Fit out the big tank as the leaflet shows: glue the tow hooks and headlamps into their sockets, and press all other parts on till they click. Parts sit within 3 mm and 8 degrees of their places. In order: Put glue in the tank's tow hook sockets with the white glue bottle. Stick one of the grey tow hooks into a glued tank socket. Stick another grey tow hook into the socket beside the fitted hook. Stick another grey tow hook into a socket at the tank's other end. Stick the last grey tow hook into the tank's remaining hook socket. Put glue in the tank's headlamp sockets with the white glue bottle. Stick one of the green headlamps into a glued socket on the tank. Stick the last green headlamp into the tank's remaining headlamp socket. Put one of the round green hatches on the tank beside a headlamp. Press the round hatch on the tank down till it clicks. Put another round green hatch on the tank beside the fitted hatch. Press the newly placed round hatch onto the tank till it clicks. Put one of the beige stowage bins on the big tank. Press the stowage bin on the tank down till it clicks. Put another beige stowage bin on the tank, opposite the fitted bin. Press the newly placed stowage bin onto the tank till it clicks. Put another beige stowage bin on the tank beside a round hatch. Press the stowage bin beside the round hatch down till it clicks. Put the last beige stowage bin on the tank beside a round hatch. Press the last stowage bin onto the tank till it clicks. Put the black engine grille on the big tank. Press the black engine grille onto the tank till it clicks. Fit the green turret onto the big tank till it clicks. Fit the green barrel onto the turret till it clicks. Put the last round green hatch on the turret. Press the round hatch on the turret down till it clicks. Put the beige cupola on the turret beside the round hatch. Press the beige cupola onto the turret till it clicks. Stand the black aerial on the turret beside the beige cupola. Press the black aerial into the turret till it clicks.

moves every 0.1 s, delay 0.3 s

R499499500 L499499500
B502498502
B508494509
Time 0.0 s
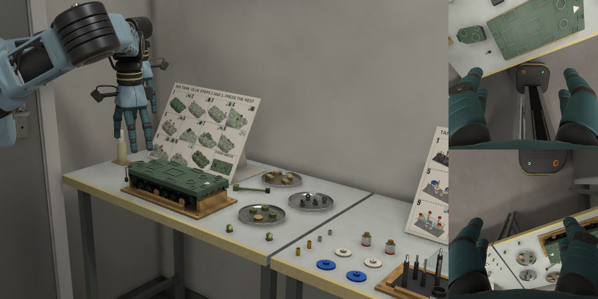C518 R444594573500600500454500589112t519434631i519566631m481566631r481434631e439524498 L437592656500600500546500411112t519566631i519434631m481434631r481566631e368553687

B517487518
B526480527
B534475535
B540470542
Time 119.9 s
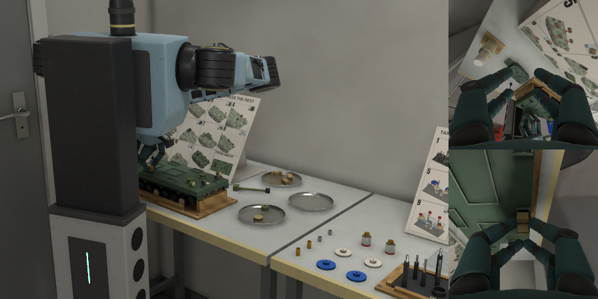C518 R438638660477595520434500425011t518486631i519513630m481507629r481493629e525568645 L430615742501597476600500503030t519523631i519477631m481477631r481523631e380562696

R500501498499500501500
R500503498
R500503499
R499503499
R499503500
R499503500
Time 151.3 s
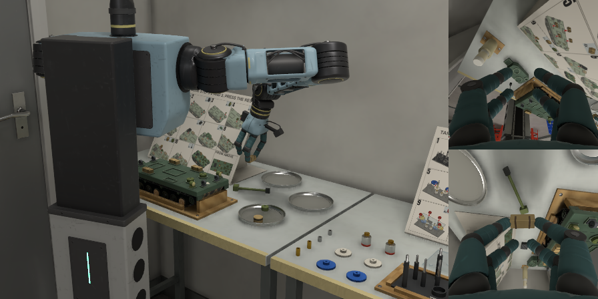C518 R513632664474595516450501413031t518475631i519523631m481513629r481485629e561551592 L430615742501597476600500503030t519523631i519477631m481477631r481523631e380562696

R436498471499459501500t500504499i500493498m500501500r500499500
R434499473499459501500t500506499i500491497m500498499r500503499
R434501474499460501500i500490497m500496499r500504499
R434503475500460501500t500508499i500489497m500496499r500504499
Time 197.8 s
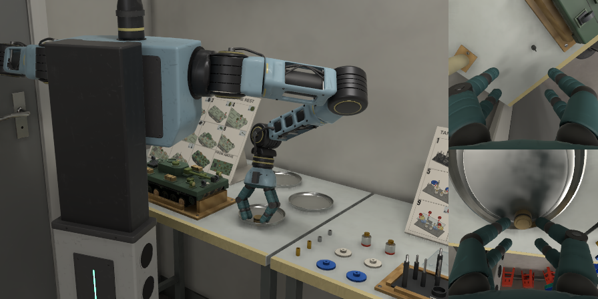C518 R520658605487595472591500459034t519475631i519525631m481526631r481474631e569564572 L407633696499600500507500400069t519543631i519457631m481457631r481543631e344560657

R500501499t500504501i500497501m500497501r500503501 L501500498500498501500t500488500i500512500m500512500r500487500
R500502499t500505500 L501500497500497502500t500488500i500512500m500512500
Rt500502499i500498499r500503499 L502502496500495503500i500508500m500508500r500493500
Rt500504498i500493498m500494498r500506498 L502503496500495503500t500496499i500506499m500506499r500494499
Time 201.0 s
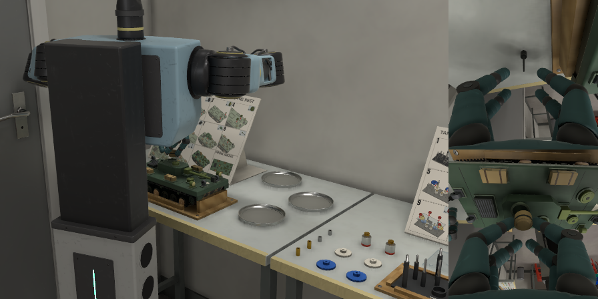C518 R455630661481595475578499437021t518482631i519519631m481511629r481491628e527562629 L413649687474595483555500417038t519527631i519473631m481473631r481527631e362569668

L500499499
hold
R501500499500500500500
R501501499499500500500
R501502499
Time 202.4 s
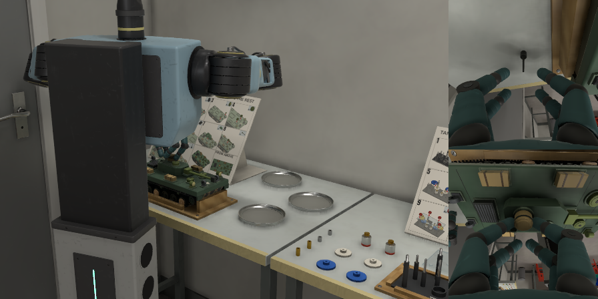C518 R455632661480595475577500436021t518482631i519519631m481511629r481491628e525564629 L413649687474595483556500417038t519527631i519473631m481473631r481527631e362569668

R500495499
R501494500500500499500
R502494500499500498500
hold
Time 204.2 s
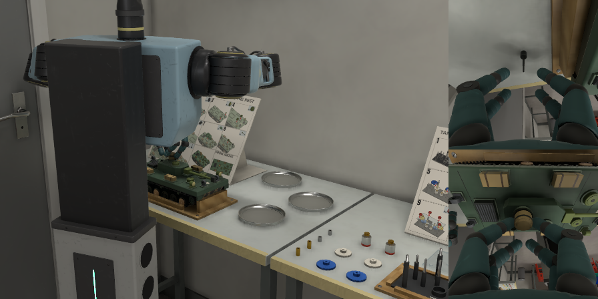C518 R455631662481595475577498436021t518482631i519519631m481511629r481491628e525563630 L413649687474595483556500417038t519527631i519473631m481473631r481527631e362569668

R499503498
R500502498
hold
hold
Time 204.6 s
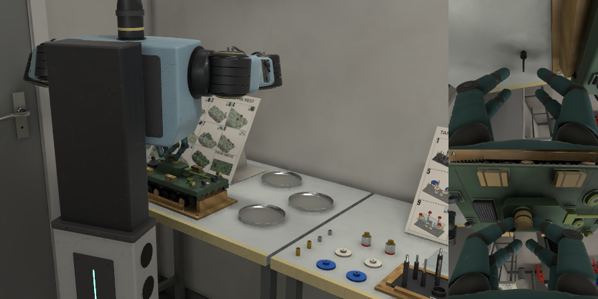C518 R455632661481595475577499437021t518482631i519519631m481511629r481491628e525563630 L413649687474595483556500417038t519527631i519473631m481473631r481527631e362569668

R501498498t500505499i500490497
R501495499
R500494498502500498500
R499495498503500497500
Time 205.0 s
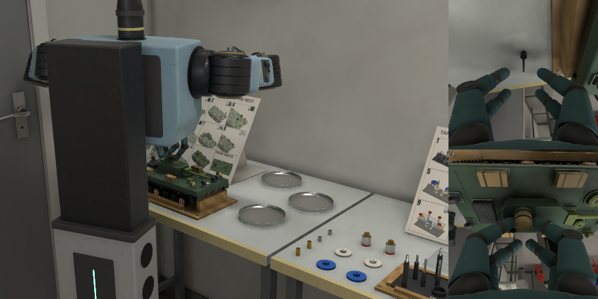C518 R455633661481595475577499437021t519482631i519519631m481511629r481491628e525564630 L413649687474595483556500417038t519527631i519473631m481473631r481527631e362569668

R499497498503500497500
hold
Ri500492498m500501501r500499501
Rt500505499
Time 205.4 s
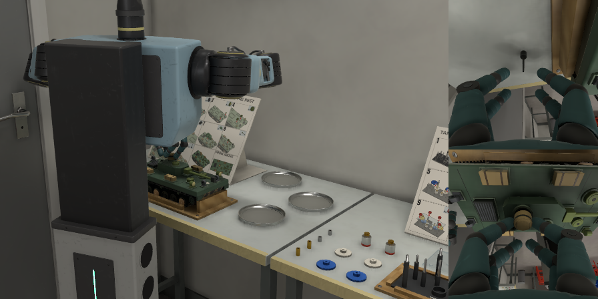C518 R455631661483596477577498436021t519481631i519518631m481511629r481491628e525562630 L413649687474595483556500417038t519527631i519473631m481473631r481527631e362569668

Rm500501500
Rt500504499i500493498m500502500r500498500
R502500499499500503500t500503499i500494498m500503500r500497500
R502501499498500505500i500495499m500503501r500496501
R502502499r500498501
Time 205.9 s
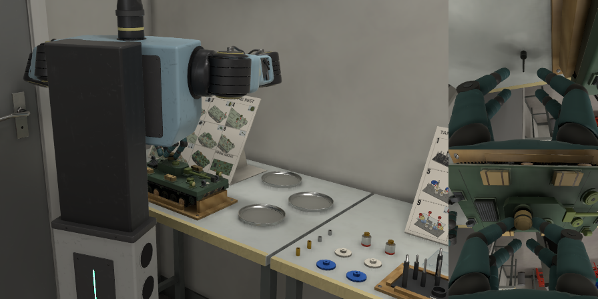C518 R455631661484596478577498436021t519481631i519519631m481512629r481490629e525562630 L413649687474595483556500417038t519527631i519473631m481473631r481527631e362569668

R501502498t500506498i500492497m500498499r500502499
R500502498i500491497m500497499r500504499
R499502497i500490497m500496499
R499503498
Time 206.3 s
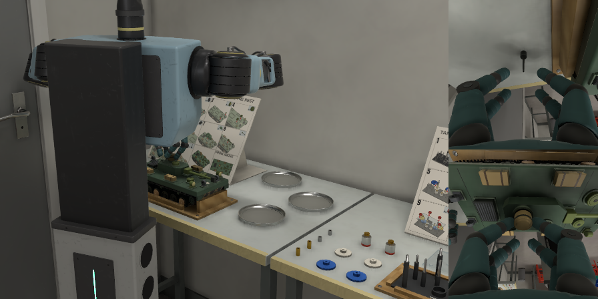C518 R455632661480595476577500437022t519481631i519519631m481515630r481487630e526563629 L413649687474595483556500417038t519527631i519473631m481473631r481527631e362569668

R500503498
hold
Rt500505499i500492497m500501500r500499500
hold
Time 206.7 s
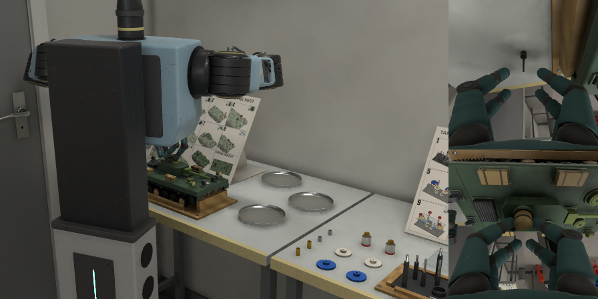C518 R455632661480595476577500436021t519482631i519519631m481511629r481490629e526563629 L413649687474595483556500417038t519527631i519473631m481473631r481527631e362569668

Ri500492498
hold
Ri500491498m500499500r500501500
R501499499
R501498499t500506499
R502498500
Rt500505498i500492497m500501500r500499500
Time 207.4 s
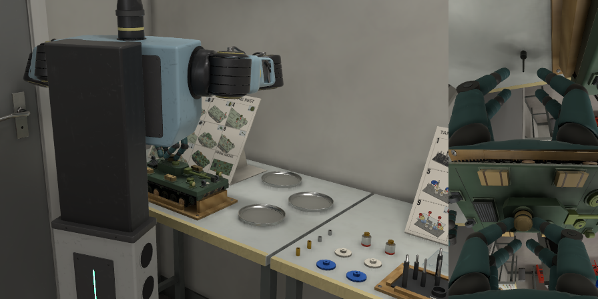C518 R455632661480595477577500436021t519481631i519519631m481512629r481490629e526564629 L413649687474595483556500417038t519527631i519473631m481473631r481527631e362569668

R502500500t500504499i500493498m500503501r500497501
R501501499t500503499i500495498m500504501r500496501
R500502499m500504501r500496501
R500502498t500503499i500495499
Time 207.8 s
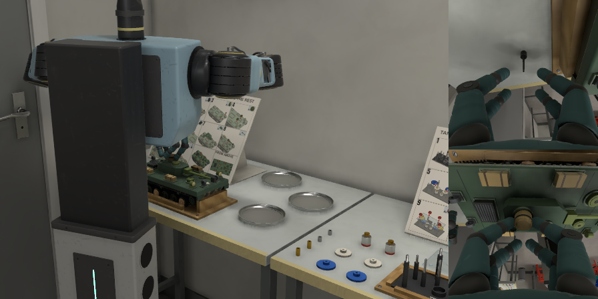C518 R455632661480595476577500436021t519481631i519519631m481511629r481490629e526563629 L413649687474595483556500417038t519527631i519473631m481473631r481527631e362569668

R500502498t500504499i500493498m500499500r500501500
Rt500506498i500491497m500497499r500504499
Ri500490497m500496499
hold
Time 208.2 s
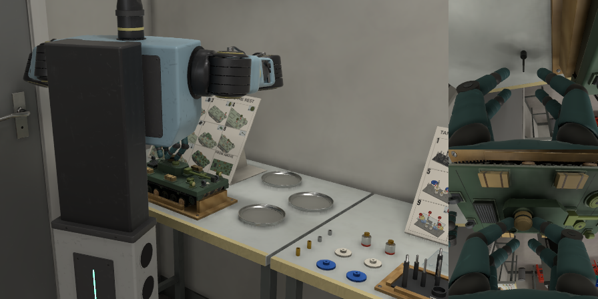C518 R455633661480595476577500436022t519481631i519519631m481515630r481486630e526564629 L413649687474595483556500417038t519527631i519473631m481473631r481527631e362569668

hold
R501501499t500503500i500495499m500501500
Rt500500501i500501500r500499500
Rt500498500i500502500m500503500r500497500
R501500499t500496500i500504500m500505501r500494501
R501494499t500492499i500508500m500511501r500487501
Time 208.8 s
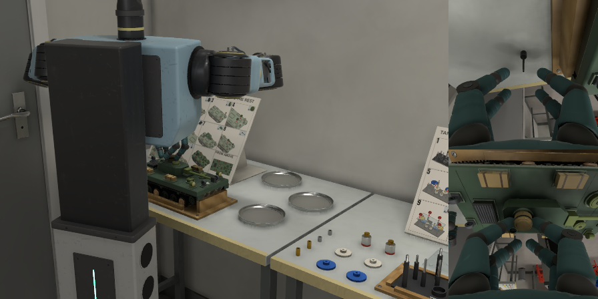C518 R455633661480595476577500437021t518481631i519519631m481512629r481490629e526564629 L413649687474595483556500417038t519527631i519473631m481473631r481527631e362569668

R500488499m500511501r500487501
R498484500t500496500i500504500m500509501r500489501
R496484502m500506501r500494501
R491489508499500500500
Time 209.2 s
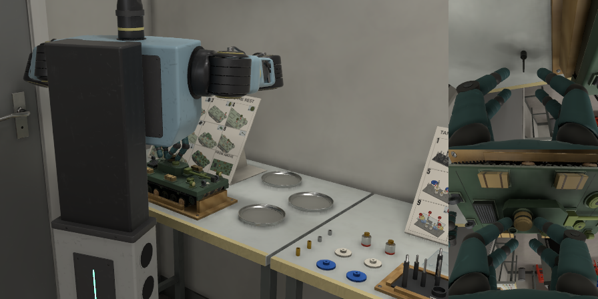C518 R455632661480595476577500437033t518475631i519525631m481519630r481482630e526564629 L413649687474595483556500417038t519527631i519473631m481473631r481527631e362569668

R488495512r500498501
R488500511
R492503506
R497507502
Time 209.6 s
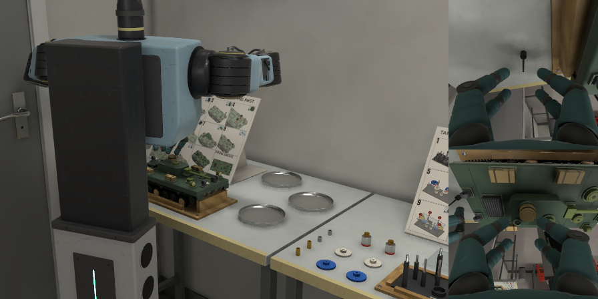C518 R453628663480595476577500436038t518473631i519527631m481526631r481474631e525562630 L413649687474595483556500417038t519527631i519473631m481473631r481527631e362569668

R500509500
R501510499
R501511499
R500510499
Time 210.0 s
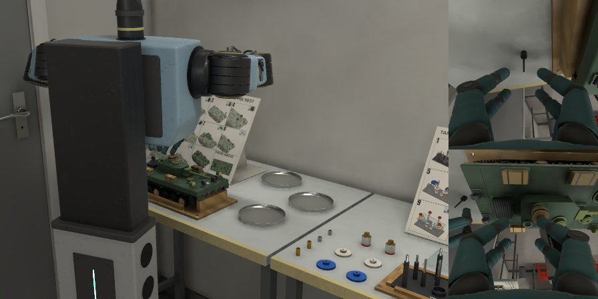C518 R450629666480595475577500437038t518473631i519527631m481527631r481473631e520563631 L413649687474595483556500417038t519527631i519473631m481473631r481527631e362569668

R500508499i500501502
R500500499
R501493499i500501503
R501492499i500501503
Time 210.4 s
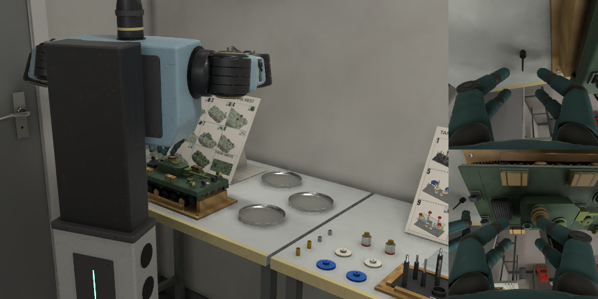C518 R450630666481595475577499436037t518473631i519526629m481527631r481473631e519563632 L413649687474595483556500417038t519527631i519473631m481473631r481527631e362569668

hold
Ri500499500
Ri500500499
hold
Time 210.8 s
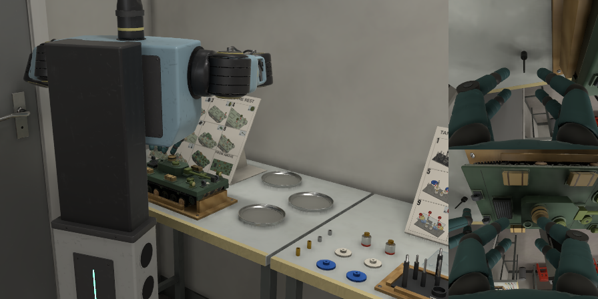C518 R450628666481595475577499436038t518473631i519528632m481527631r481473631e519562632 L413649688474595482556500417038t519527631i519473631m481473631r481527631e362569668

R503499498t500501500i500499499 L500502499t500495500i500505500m500505500r500494500
R513497493 L501512499t500489500i500511500m500511500r500488500
R526493487 L501523498t500488500m500511500r500488500
R543490479 L501528498t500488500i500511500m500511500r500488500
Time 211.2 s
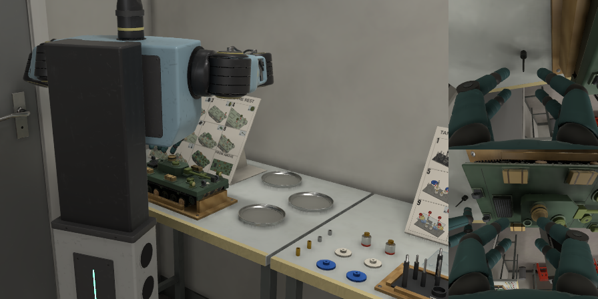C518 R450628666480595475577500436038t518473631i519527631m481527631r481473631e520562632 L413649687474595483556500417038t519527631i519473631m481473631r481527631e362569668

R555487473 L500526498t500498500i500502500m500502500r500496499
R562485469 L500517499t500496498i500507498m500506498r500493497
R564484468 Lt500497500i500504500m500504500r500497500
R565485467e551486458 L500501499501500499500
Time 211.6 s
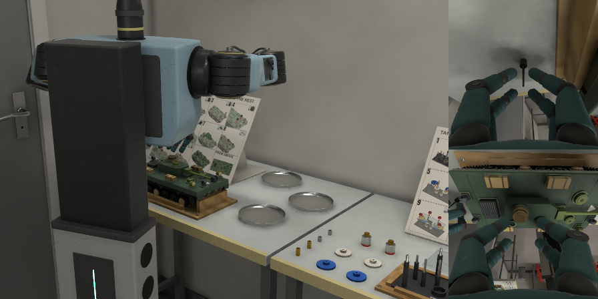C518 R460626662480595476577500436036t518474631i519526631m481527631r481473631e528561629 L413657687474595482556500417012t519513631i519485631m481485631r481514631e364571668

R564485468 Lt500503501i500497501
R561486469 Lt500499499i500503499m500501499r500498499
R556487472 Lt500497498i500506498m500503498r500496498
R545490477 Lt500494498i500508497m500505498r500495497
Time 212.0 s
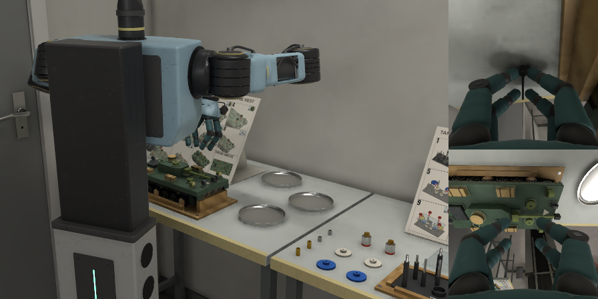C518 R483620651479595477577501436036t518474631i519526631m481527631r481473631e549557616 L413660687474595483556500417009t519512631i519487631m481489630r481511631e365573668

R532492484 L500497499i500506498r500496499
R518495491 L501485498t500496499
L502469497i500506498m500501500
L509452492
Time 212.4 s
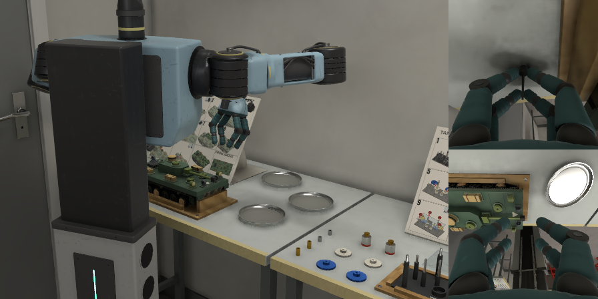C518 R501616642479595477577501436036t518474631i519526631m481527631r481473631e562554599 L413660687474595483556500417008t519512630i519488630m481492629r481507629e365573668

L517442485
R500500498 L528441476e508479508
L538447468e518484511
L546460460e529491513
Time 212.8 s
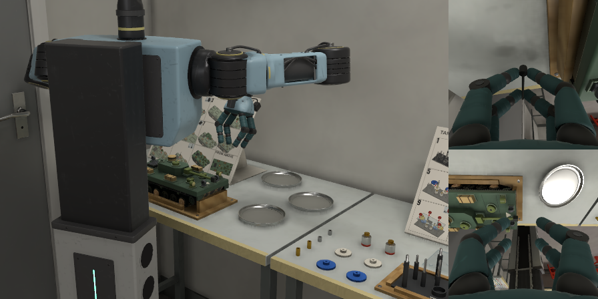C518 R504615641480595476577500436036t518474631i519526631m481527631r481473631e564553595 L415648686475595483556500417008t519512630i519488630m481492629r481506629e363570668

L551471456e540497514
L552483455e546504512
L549493458e547505510
L538503467e538507506
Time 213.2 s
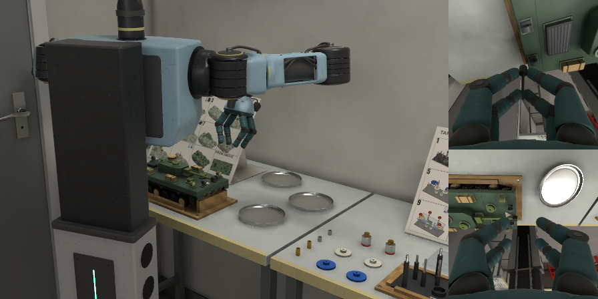C518 R504615640480595475577500436036t518474631i519526631m481527631r481473631e564553595 L428631675475595484556501417008t519512630i519488630m481492629r481506629e367564671

L525509478e527509502
L512508488
hold
hold
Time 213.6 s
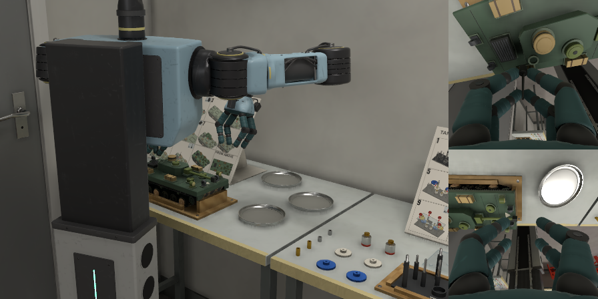C518 R504615640480595475577500437036t518474631i519526631m481527631r481473631e564553595 L444629662474595484556501417008t519512630i519488630m481492629r481506629e382565675

hold
hold
hold
hold
R498499500
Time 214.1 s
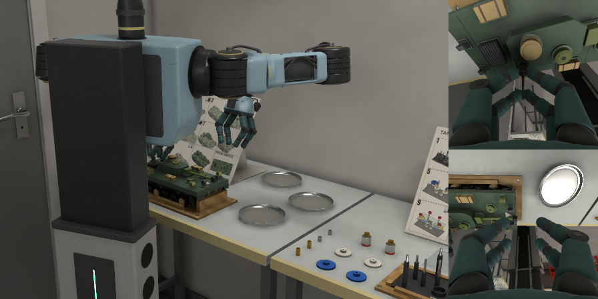C518 R504615640480595475577500436036t518474631i519526631m481527631r481473631e564553595 L447631660474595483556500417008t519512630i519488630m481492629r481506629e385567675

hold
hold
R499500499
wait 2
L499501499
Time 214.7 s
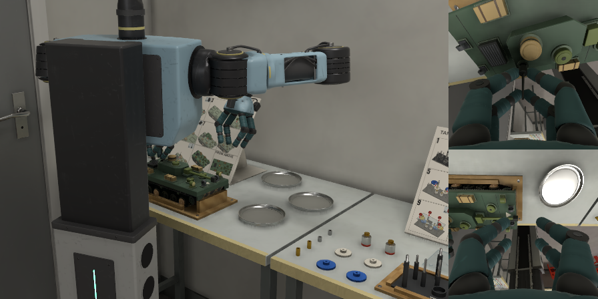C518 R504615641480595475577500436036t518474631i519526631m481527631r481473631e563553596 L446631660474595483556500417008t519512630i519488630m481492629r481506629e385567675

L499503499500500501500
L499504499
L499503499
L499503498
L498502498
L498502498
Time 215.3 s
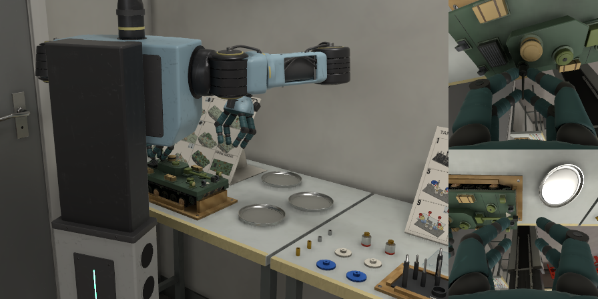C518 R504615641480595475577500436036t518474631i519526631m481527631r481473631e563553596 L446632660474595483556501417008t519512630i519488630m481492629r481506629e386567675

hold
L499501499
hold
hold
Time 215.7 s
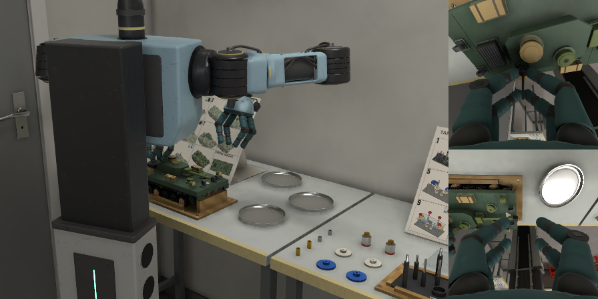C518 R504615641480595475577500436036t518474631i519526631m481527631r481473631e563553596 L446633660474595483556501417008t519512630i519488630m481492629r481506629e385568675

hold
L499500499t500497499i500505498
L500501499t500499500i500502500m500501500r500499500
L500500499t500501500i500499500m500499500r500501500
L499499499t500503500i500497500m500497500r500503500
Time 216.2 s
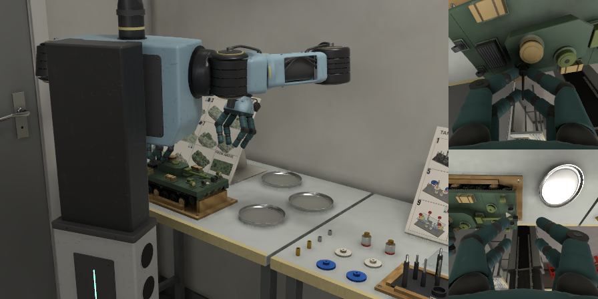C518 R504615641480595475577500436036t518474631i519526631m481527631r481473631e563553596 L446633659474595483556501417008t519512630i519488630m481492629r481506629e385568675

L499495499t500505500i500495500m500494500r500506500
L499491499t500507500i500493500m500491501r500511501
L499490499i500495500m500492501r500510501
L499492499m500494501
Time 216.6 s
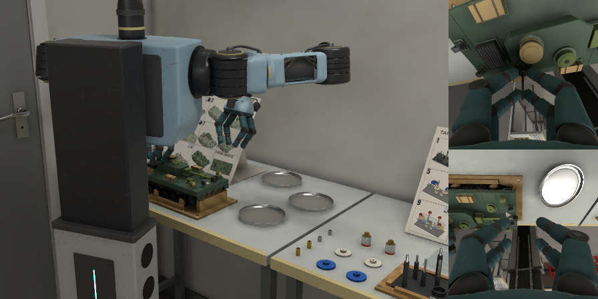C518 R504615641480595475577500436036t518474631i519526631m481527631r481473631e563553596 L446633659474595483556501417011t519513631i519486631m481491629r481507630e385568675

L500495500r500504501
L500497500
hold
Lr500501500
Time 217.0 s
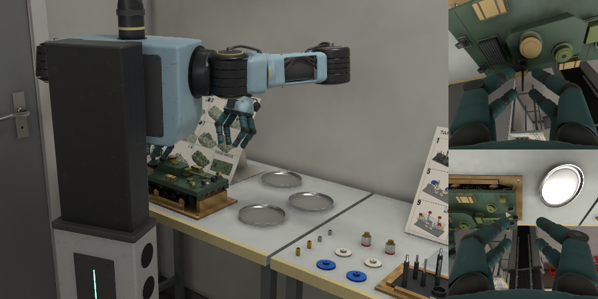C518 R504615641480595475577500436036t518474631i519526631m481527631r481473631e563553596 L446630659474595483556501417023t519520631i519480631m481483630r481518630e385567675

Lm500499500
L499500499t500496500i500504500m500504500r500495500
L500500499500500499500
L500501500t500496500i500504500r500495500
Lt500496500i500504500m500504500r500495500
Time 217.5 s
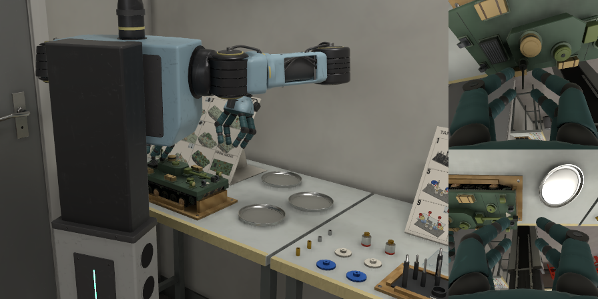C518 R504615641480595475577500436036t518474631i519526631m481527631r481473631e563553596 L446630659474595483556501417023t519520631i519480631m481481631r481520631e385566675

Lt500496500i500504500m500504500r500495500
Lt500496500i500504500r500495500
Lt500496500i500504500m500504500r500495500
Lt500496500i500504500m500504500r500495500
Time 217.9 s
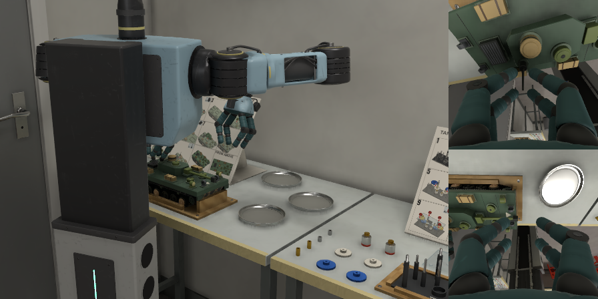C518 R504615641480595475577500436036t518474631i519526631m481527631r481473631e563553596 L446630660474595483556500417013t519514631i519485631m481486631r481513631e385567675

Lt500496500i500504500r500495500
L500501499t500496500i500504500m500504500r500496500
Lt500496500i500504500m500504500
L499504499t500501500i500499500
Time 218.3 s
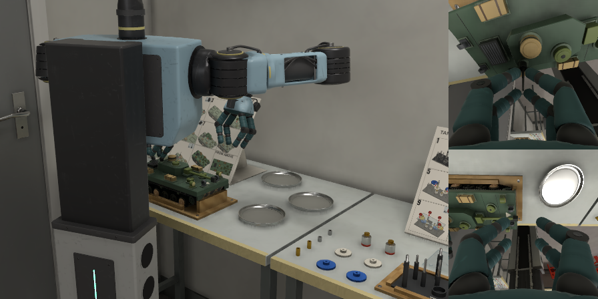C518 R504615641480595475577500436036t518474631i519526631m481527631r481473631e563553596 L446630660474595483556500417004t519509631i519489631m481490631r481508631e385567675

L499506499t500499500i500502499m500501500r500497499
L499510500t500496498i500508497m500506497r500492496
L499511500t500492497i500512495m500510495r500487494
L498511499t500492496i500513494m500512494r500486493
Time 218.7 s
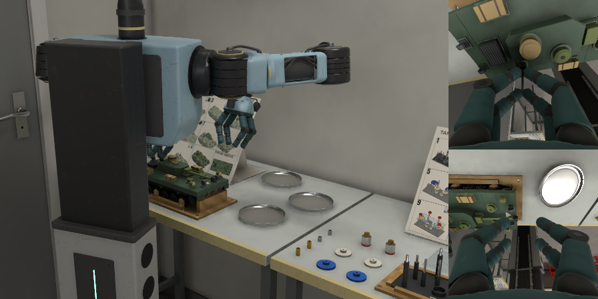C518 R504615641480595475577500436036t518474631i519526631m481527631r481473631e563553596 L446631660474595483556500417001t519508631i519490631m481492631r481506632e385567675

L498509499
L498503499
L499497499
L498496499
